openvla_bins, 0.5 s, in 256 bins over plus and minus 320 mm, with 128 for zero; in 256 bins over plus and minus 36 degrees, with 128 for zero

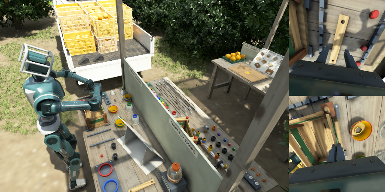R -424 78 1791, 0 80 60, 91 -24 33, 5. L -554 32 1993, 0 79 61, -36 -57 74, 48. Base. Camera 1297, 0 -79 -61

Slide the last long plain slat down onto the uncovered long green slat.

128 136 134 128 128 128 0 126 140 136 128 128 128 112 128 128 128
